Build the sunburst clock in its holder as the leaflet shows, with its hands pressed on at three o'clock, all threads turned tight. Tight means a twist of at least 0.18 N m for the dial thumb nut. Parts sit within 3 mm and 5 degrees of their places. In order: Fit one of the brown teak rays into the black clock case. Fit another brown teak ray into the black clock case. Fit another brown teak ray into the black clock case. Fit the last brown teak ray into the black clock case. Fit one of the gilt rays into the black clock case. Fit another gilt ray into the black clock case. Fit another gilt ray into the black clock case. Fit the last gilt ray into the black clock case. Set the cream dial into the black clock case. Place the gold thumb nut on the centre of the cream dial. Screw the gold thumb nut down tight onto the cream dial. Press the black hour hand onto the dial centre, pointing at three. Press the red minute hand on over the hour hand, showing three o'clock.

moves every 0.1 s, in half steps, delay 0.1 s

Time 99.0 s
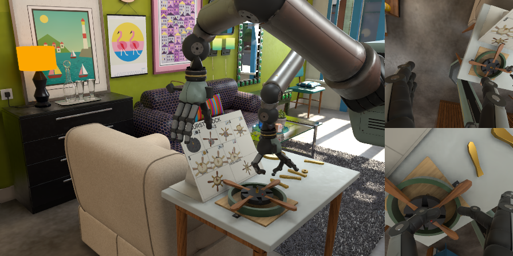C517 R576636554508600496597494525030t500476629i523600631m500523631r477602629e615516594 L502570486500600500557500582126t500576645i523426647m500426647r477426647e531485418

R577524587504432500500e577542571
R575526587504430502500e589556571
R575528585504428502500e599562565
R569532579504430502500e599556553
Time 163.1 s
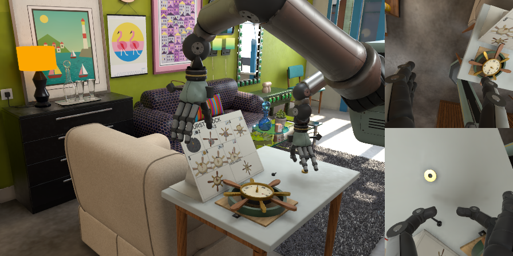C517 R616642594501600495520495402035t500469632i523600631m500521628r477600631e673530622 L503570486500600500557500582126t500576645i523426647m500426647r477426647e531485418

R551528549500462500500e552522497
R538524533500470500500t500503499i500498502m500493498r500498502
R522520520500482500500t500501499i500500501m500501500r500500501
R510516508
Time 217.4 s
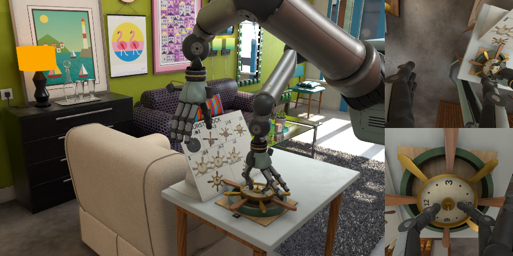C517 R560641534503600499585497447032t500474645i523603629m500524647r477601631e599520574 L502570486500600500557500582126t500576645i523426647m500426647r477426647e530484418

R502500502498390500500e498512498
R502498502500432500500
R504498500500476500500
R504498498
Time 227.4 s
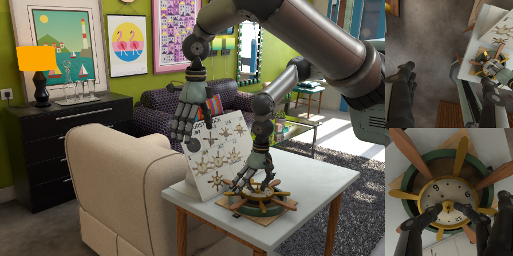C517 R560642535498600499404497470021t500479644i523595636m500517647r477596635e606539584 L502570486500600500557500582126t500576645i523426647m500426647r477426647e530484418

R502504500500524502500t500511497i500498502m500483494r500498501
R502504500500544500500t500512496m500482493
R502504500500544500500t500513496i500499501m500481492r500498502
R502504500500534500500t500514496i500502498m500480492r500498502
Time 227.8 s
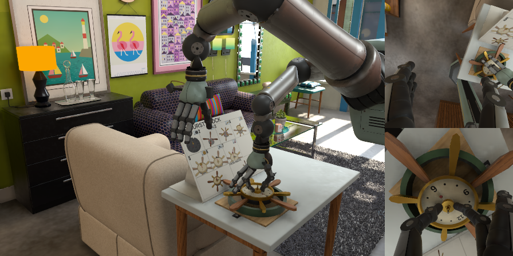C517 R560642535497600500401497487020t500479644i523594637m500516646r477592637e606540585 L503570486500600500557500582126t500576645i523426647m500426647r477426647e530484418

R502504500500520500500
Rt500516495i500502499m500478491r500499500
Rt500517494m500477490r500501499
Rr500500499
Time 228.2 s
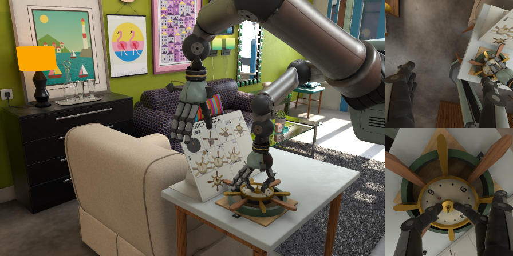C517 R560642535498600500400498502020t500479645i523592638m500516646r477590639e606542585 L502570486500600500557500582126t500576645i523426647m500426647r477426647e530484418

R502504500500506502500i500501499r500497501
R502504502500522502500i500499501r500496502
R502504502500540500500
R504506504500540500500t500512496i500498501m500483493r500499501
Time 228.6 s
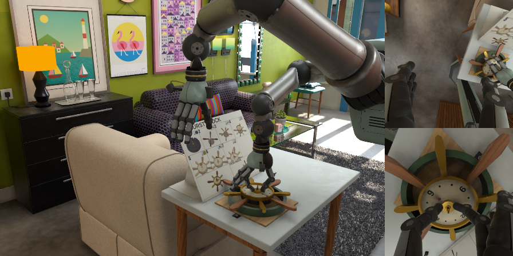C517 R560642534497600500400497508018t500479644i523594636m500515646r477588639e606542585 L502570486500600500557500582126t500576645i523426647m500426647r477426647e530484418

R504508506502530500500t500506498i500501499m500491497r500502499
R506508508502518500500t500499501i500503497m500495499r500504498
Rt500499501i500501499m500493498r500505497
hold
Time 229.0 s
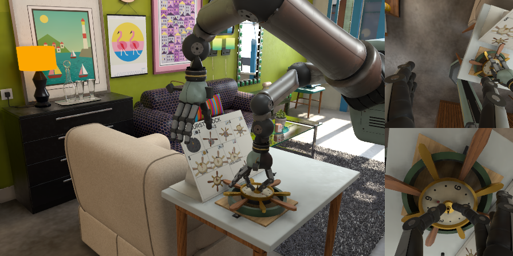C517 R559641534497600501405497530010t500485642i523594636m500513645r477589639e607544584 L502570486500600500557500582126t500576645i523426647m500426647r477426647e530484419

Rt500500501r500503498
R506510506500506500500t500501500m500491497
R506510506500530500500e500506498
R506510504502552498500t500503500m500489496r500499500e502522494
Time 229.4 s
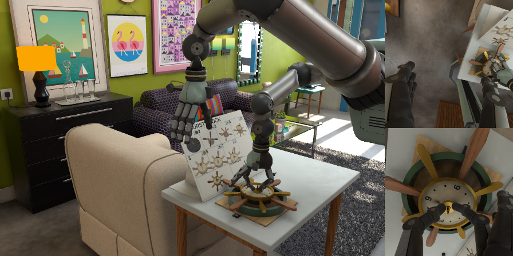C517 R559641534497600501405497531011t500485642i523594636m500513645r477593637e607544585 L502570486500600500557500582126t500576645i523426647m500426647r477426647e530484419

R506510504502550498500t500504499i500499501m500488495e516568494
R506512506500532500500e524582496
R508512506500514500500t500505498i500498501m500486494r500499501e516552496
Re504520496
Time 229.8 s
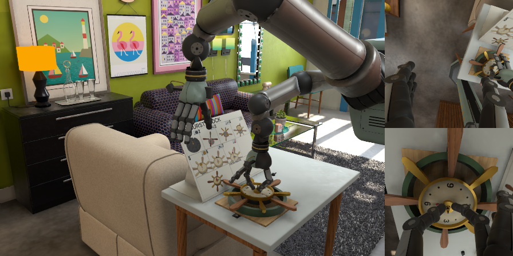C517 R559641534497600501420497559010t500485642i523593637m500512645r477592637e609554584 L502570486500600500557500582126t500576645i523426647m500426647r477426647e530484419

Rt500507498i500498501m500484493r500498502
Rt500508497i500498501m500483492
Rr500498501
R506506504t500504499i500502499m500489495r500502499
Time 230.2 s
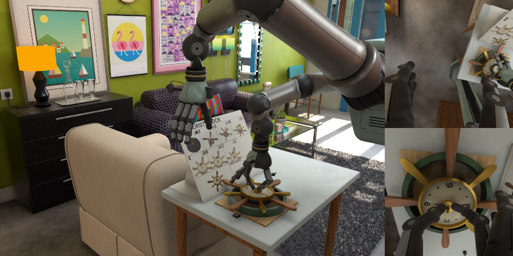C517 R559641534497600501421497561010t500485642i523590638m500512645r477590638e610556584 L502570486500600500557500582126t500576645i523426647m500426647r477426647e530484419

R506502506500500498500t500496502i500508494m500502500r500508494
Rt500490503i500510492m500511502r500511491
R506502504t500488503i500510492m500514502r500510492
Rt500487503i500506495m500512502
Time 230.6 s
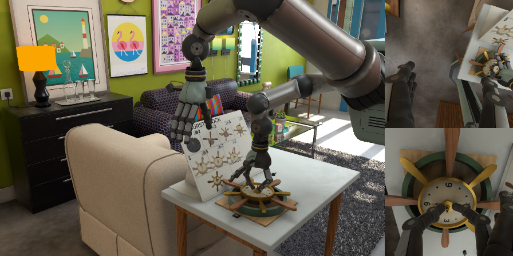C517 R559641535498600501420498561015t500483643i523597633m500516645r477597633e610556584 L502570486500600500557500582126t500576645i523426647m500426647r477426647e530484419

Rt500486503i500503498m500506501
Rt500488502i500502499
Rt500496500
R502498500t500502500
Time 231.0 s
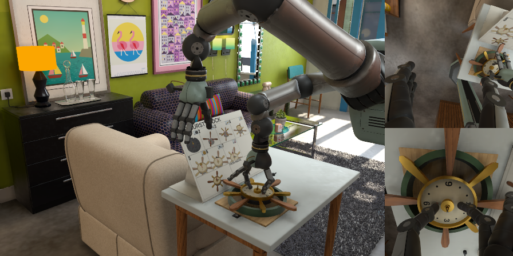C517 R559641535498600501421498561037t500470646i523603629m500525647r477603629e610556584 L502570486500600500557500582126t500576645i523426647m500426647r477426647e530484418

Rt500504499
hold
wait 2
Rt500501500
R504498500500496500500e496488500
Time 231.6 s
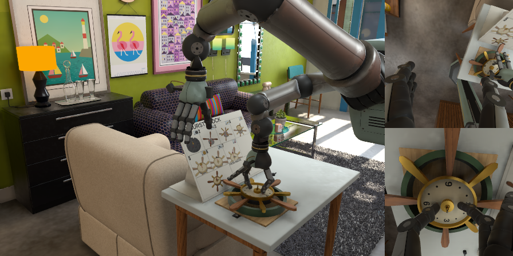C517 R559641535498600501421498561034t500473645i523603629m500525647r477603629e610556584 L502570486500600500557500582126t500576645i523426647m500426647r477426647e530484418

R506496498500490500500e494474504
R504496498500478502500e490462504
R504498500500464502500e486452502
R502500500500444500500e484446498
